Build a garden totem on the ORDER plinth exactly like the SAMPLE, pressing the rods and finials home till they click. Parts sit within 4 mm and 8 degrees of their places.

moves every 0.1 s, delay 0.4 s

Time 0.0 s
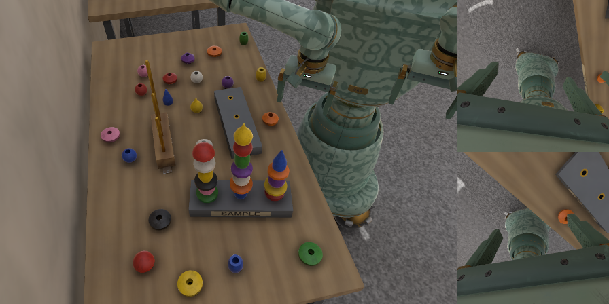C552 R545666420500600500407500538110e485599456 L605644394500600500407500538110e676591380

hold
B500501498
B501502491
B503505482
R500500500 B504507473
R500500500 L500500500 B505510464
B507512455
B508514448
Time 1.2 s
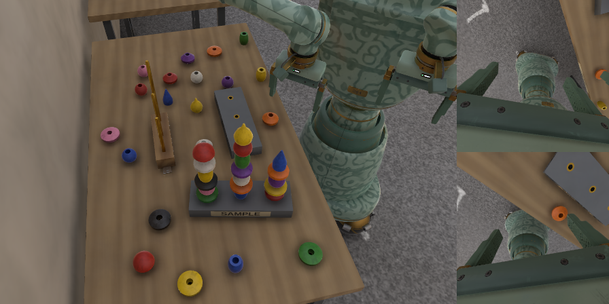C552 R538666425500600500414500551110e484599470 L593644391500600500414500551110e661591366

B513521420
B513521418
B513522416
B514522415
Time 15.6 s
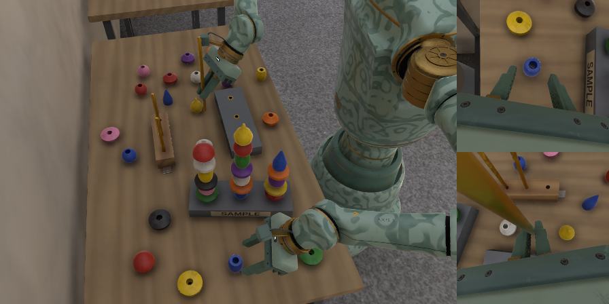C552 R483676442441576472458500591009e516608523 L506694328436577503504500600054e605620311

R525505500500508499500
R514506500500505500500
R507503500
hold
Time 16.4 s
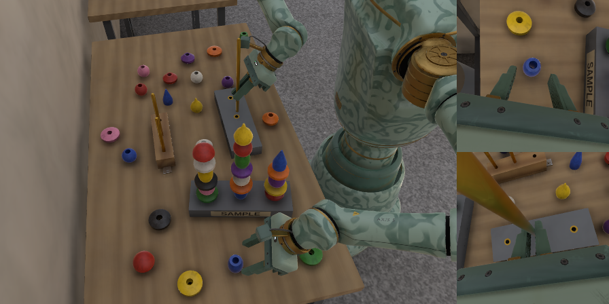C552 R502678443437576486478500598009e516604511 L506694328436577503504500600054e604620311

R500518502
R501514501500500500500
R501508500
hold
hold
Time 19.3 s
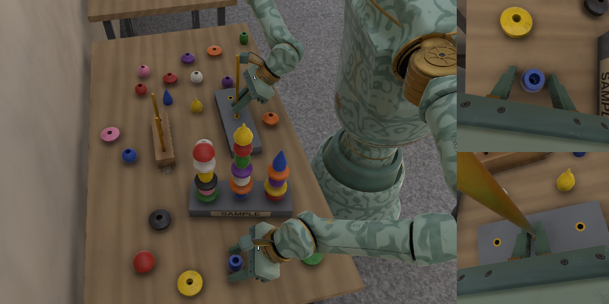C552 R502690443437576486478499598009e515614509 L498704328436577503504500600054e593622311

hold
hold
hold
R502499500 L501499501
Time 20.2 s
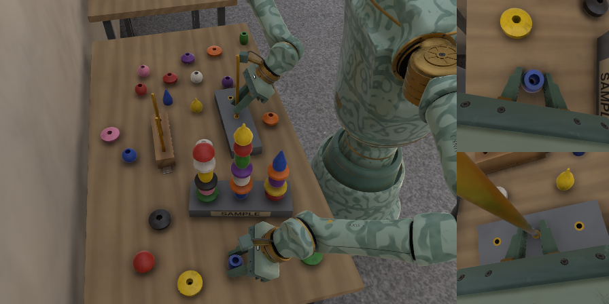C552 R502689443437577486478500598022e515613510 L499703328436577503504500600035e593622311

R489485537500499500540 L498447517500498500500
R481489545500499500517e512488557 L498447518500497500500
R479492550e518490561 L497447519500497500500
R480496552e524497562 L497448520500497500500
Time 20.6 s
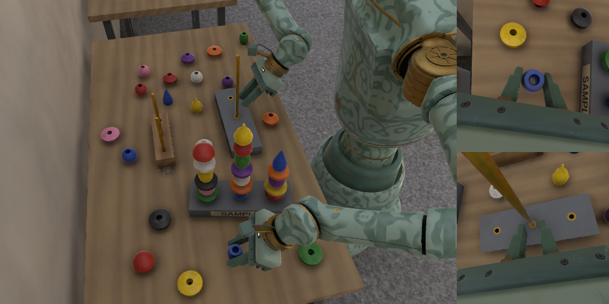C552 R509685447438577485476500597026e515610512 L498691331436577502503499600035e597620311

R481500554501500501500e529501561 L497448520500497500500
R484504555e535512561 L497448521500496500500
R487507555e541520559 L496448522500496500500
R490511555e547525556 L496449524500495500500
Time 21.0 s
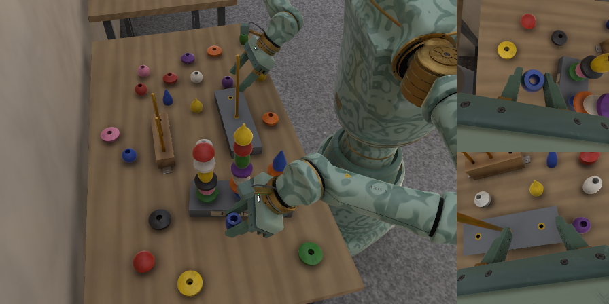C552 R502680465438577484475500597074e520605535 L497669338436577500499499600035e599618310

R493514555e549521547 L497450525500495500500
R495516555e551522539 L498452529500493500500
R496517554501501500500e548516531 L498455533500492501500
R496518555501502500500 L499465541500492501500e460470517
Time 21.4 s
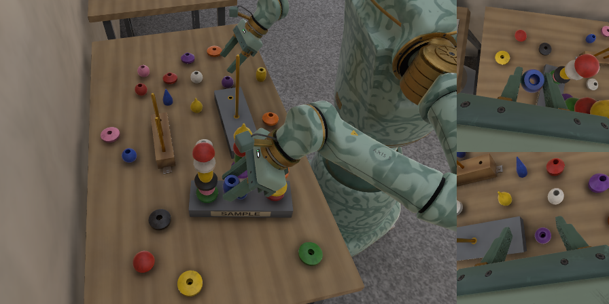C552 R496682487438577484474500597074e535610561 L496648347436577497494500600035e592615311

R495518553500503500500e540509518 L501475548500492500500e459466522
R494518550 L504487552500493500500
R493518545500502500500 L506497554500495500500
R493515532 L507503555
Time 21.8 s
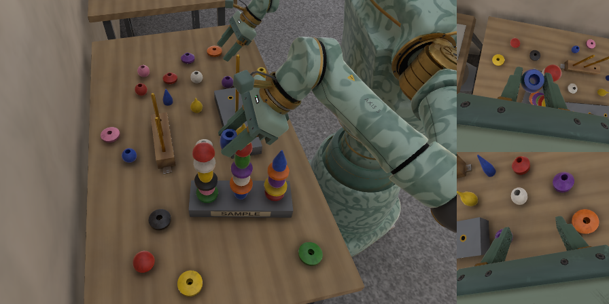C552 R493688509438577484475500597074e555618578 L496628359436577491485500599035e578608314

R495512519 L507506555
R497506509 L507508555501501500500
L507508555501502500500
R500499500 L507508555501503500500
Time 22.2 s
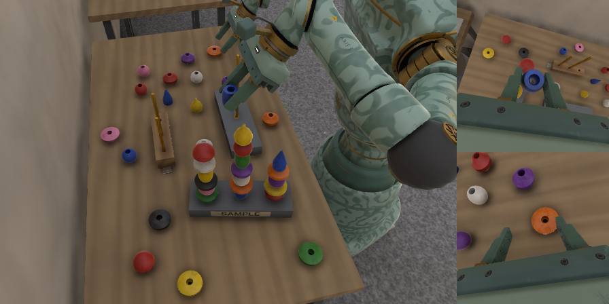C552 R490697532437577486478500598074e570621584 L497622383438576484475500597035e557591328

L506507555500504500500
L506507556500505500500
L505508555501505500500e479494548
L504510552501505500500e480501545
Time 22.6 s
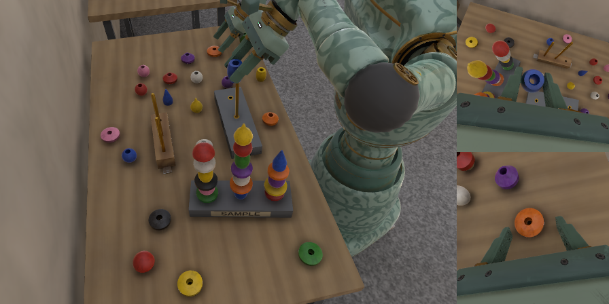C552 R489699535437577486478500598074e570622584 L500625403437576484476500597035e547583341

L502512546501505500500
L499513534501504500500
L497512520
L498507509
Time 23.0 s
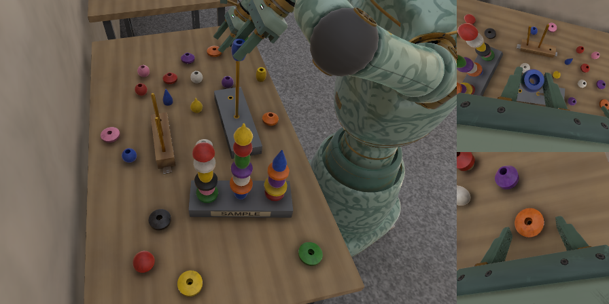C552 R489699535437577486478500598074e570622584 L502628426437576488481500598035e538577362

L500502502501501500500
hold
hold
L500499500
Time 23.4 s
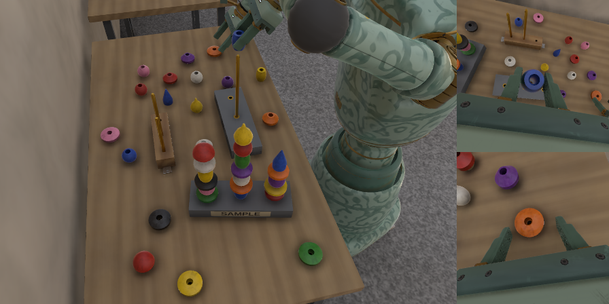C552 R489699535437577486478500598074e570621584 L501634442436577491486500599035e532580376

hold
R498502497 L500503499
R494505493 L501509498
R491508492 L500513497
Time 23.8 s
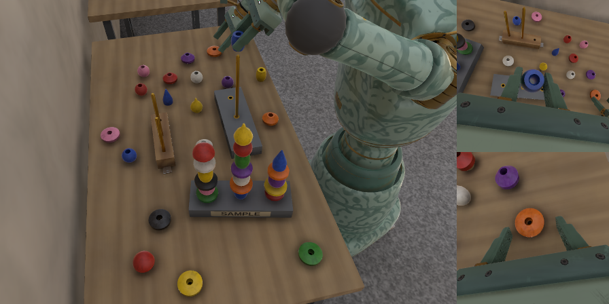C552 R489699535437577486478500598074e570621584 L501634442436577492487499599035e532580375

R491511493 L501514498
R493510496 L501518500
R496507498 L501525500
R498503500500500500478 L501535500e489523504
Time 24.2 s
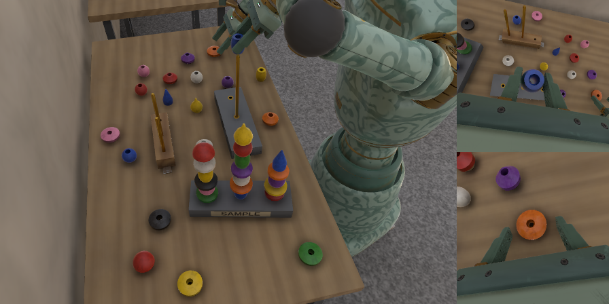C552 R486701533437577486478500598074e566622583 L501637441436577492487499599035e531582375

L501545500e487531505
L501552500e487535508
L501554500e489536509
L502554500e490540506
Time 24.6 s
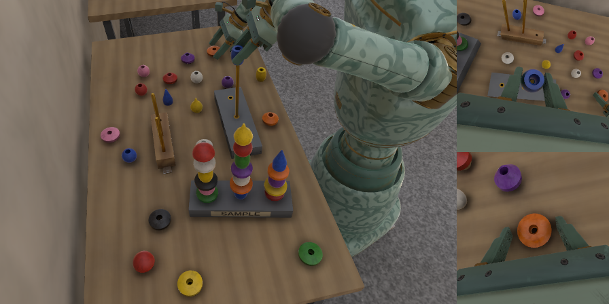C552 R484705532437577486478500598072e563623581 L501646441436577492486499599035e529585376

L502554500e492541506
L502552500
L501545500500501500500
L501534500
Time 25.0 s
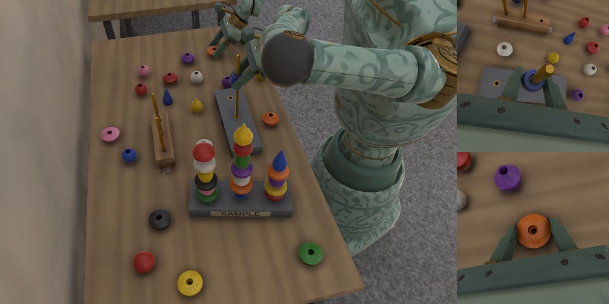C552 R484705532437577486478500598055e562623581 L501671441436577491486500599035e523604380

L501522500
L501512500
L501506500
L501503500500500500510
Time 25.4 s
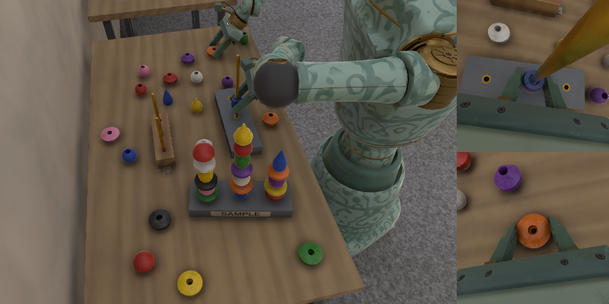C552 R484705532437577486478500598055e563624581 L501690441436577492487500599035e521618382

hold
hold
hold
R501496498 L502496500500501500500
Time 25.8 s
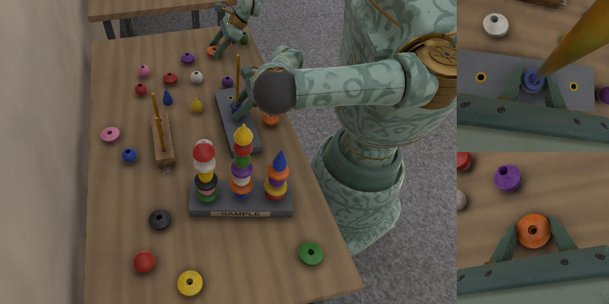C552 R484705532437577486478500598055e563624581 L501694441436577492487500599039e521621383

R502489494 L505491501500504500500
R503479486e499492500 L508487501500507500500
R504471476 L510485500500509500500
R506468467 L511483498500512500500
R508468461500501500500 L512480495500515500500
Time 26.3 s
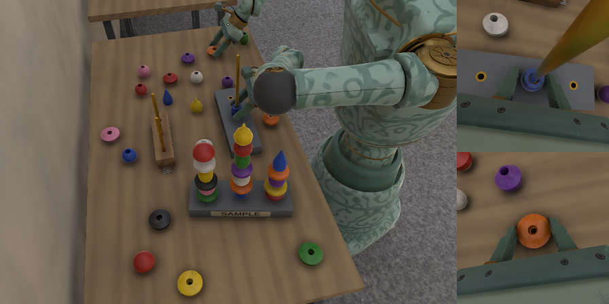C552 R484704532437577486478500598055e563624581 L502693442436577493488500599045e521621383

R508468458 L510476491500518500529
R508468457e474489486 L507475486500519500500
R509467457500501500500e470486482 L502477482500519500500
R509467457e469485480 L497478480500519500500
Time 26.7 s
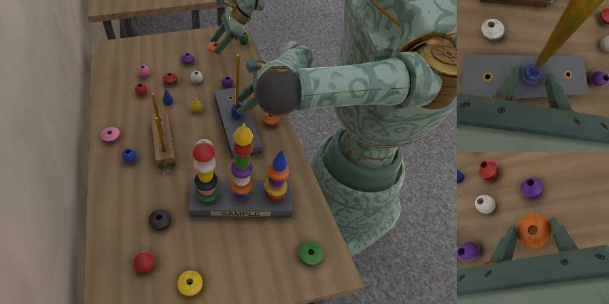C552 R487690519437577487479500598055e559620580 L506686441436577504507500600045e522615375

R509467458e469482477 L494479478500518500500
R509465458e469477473 L493480476500517500500
R509465459499501500500e470475468 L495482476500516500500
R509465459e473471467 L497483476500516500500
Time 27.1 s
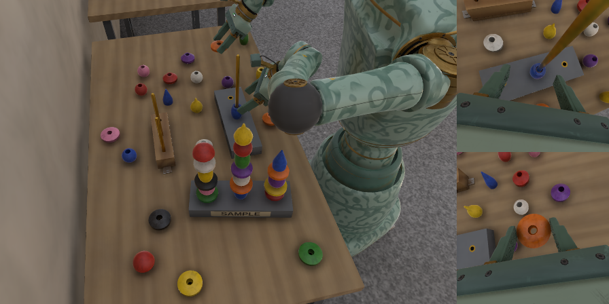C552 R490679503437577488480500598055e551616575 L508677435439577520531500595074e527611361

R509465460500500500500 L500485476500515500500
R509464460500499500500 L503487476500514500500
R509465460 L505488477500513500500
R510465459500499500500 L507488478500512500500
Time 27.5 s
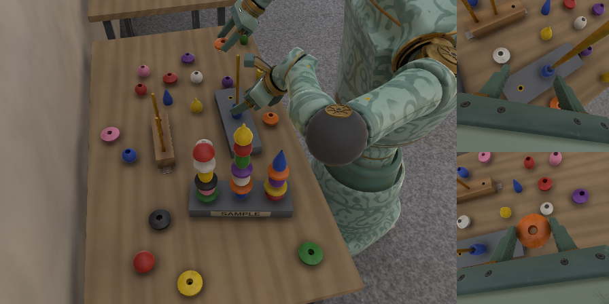C552 R494665486437577488481500598055e538607564 L505669425446577534553500585074e539606340

R510466459500499500500 L509488477499512500500
R512467458499499500500 L511488476499511500500
R511470458499499500500 L514487473500510500500
R510475459 L518485470500511500500
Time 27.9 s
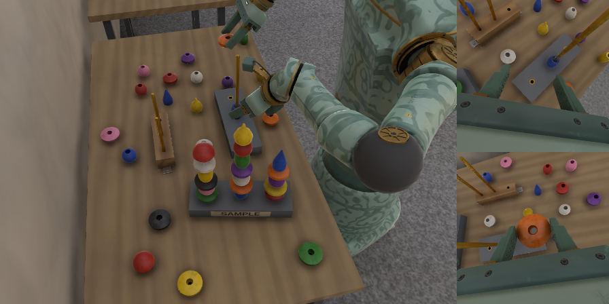C552 R498648467437577488480499598055e528590544 L507663414455576546570499571074e558603324

R507484465500499500500 L521482465499511500500
R504494474 L525480460499510500500
R501500484 L525482455499508500500
L524486450500507500500
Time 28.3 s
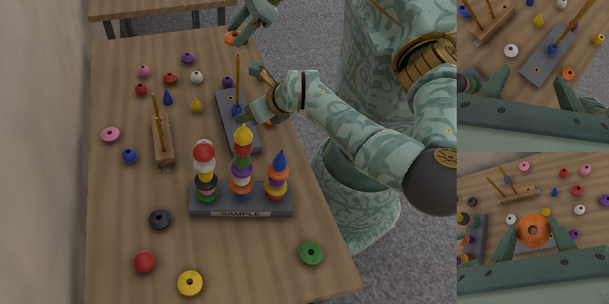C552 R501637452437577487480500598055e527580531 L512658405461576551579499561074e569604318

L518495447
R500500501 L512507445e537529504
L510520447498499499500e533529506
L512530452498495499500e534528509
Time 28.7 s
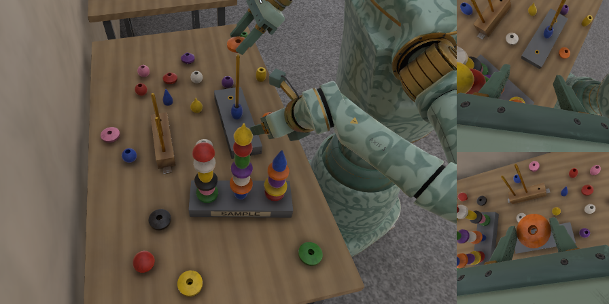C552 R502635442437577487479500598055e527576518 L523650385468576557587500549074e598617310

L518538459498491499500
L524543466498488499500
L528544472499487499500
L530544475499486499500e546528529
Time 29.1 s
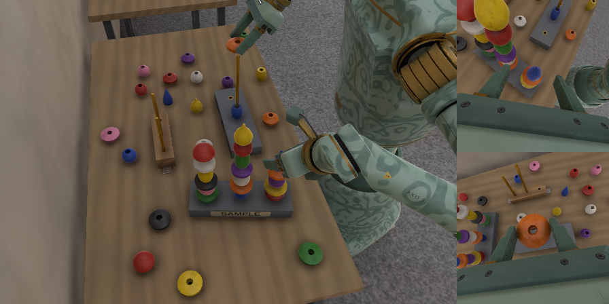C552 R502635442437577487479500598055e527576519 L528656363467575557586500550074e614630313

L529543474499486499500e543527532
L525542472499485500500e537515529
L521541470499486500500e529499520
L516539468499487499500e519489509
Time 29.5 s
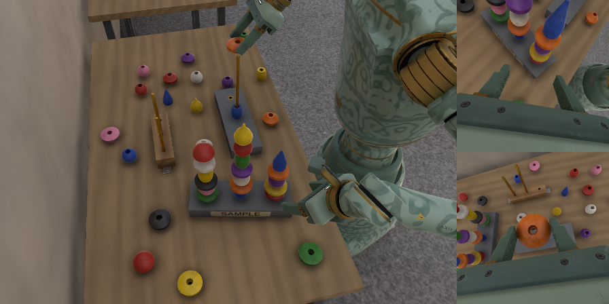C552 R502635442437577487479500598055e527576519 L537672352459576551577499563074e629638319

L510533472499489499500e508485500
L505526481499491500500e503487497
L502515490499495500500e500492497
L501506496e499497498
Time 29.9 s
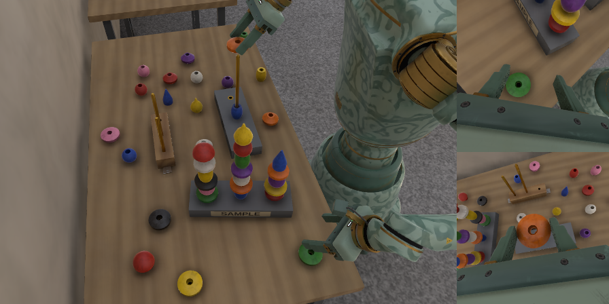C552 R502635442437577487479500598055e527576519 L547692338449576540561500579074e646643331

hold
hold
hold
hold
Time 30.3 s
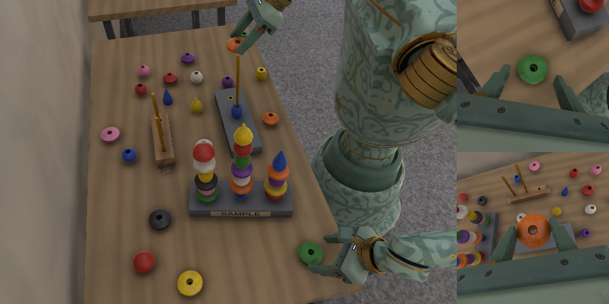C552 R502635442437577487479500598055e527576519 L549699333446576535554500584074e647640331

hold
L501499500
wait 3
R500503501
R501508502
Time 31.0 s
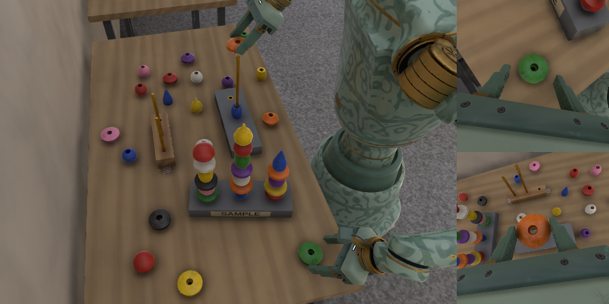C552 R502635442437577487479500598055e527577519 L549699333446577535554500584074e647640331

R501510502
R501510501
R501511501
R501515500500499500500
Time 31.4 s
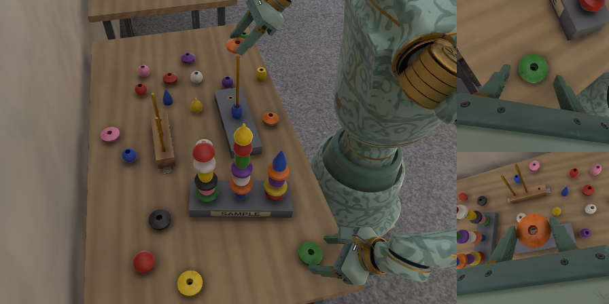C552 R502636443437577487479500598055e527577519 L549699333446577535554500584074e647640331

R500522500
R500530500
R500540501
R501548501
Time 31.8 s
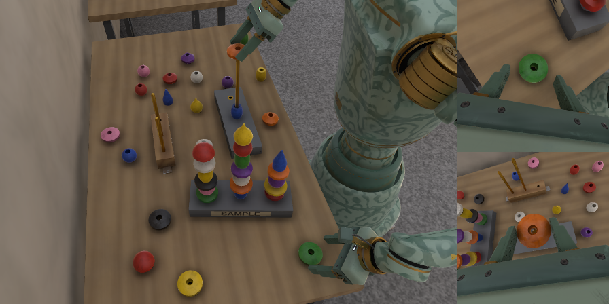C552 R503642443437577486478500598055e525580518 L549699333446577535554500584074e647640331

R501553500
R501554500
R501551500
R501545500
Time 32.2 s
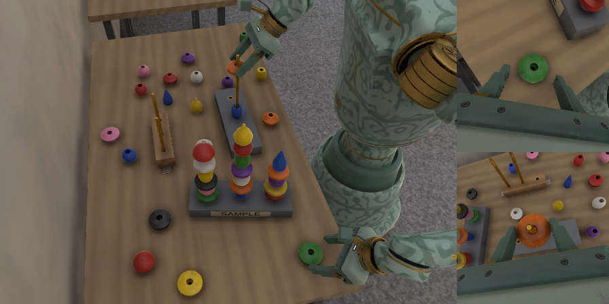C552 R502658443437577486478500598055e520589515 L549699333446577535554500584074e647640331

R501531500
R501518501
R501509501
R501505500500501500510
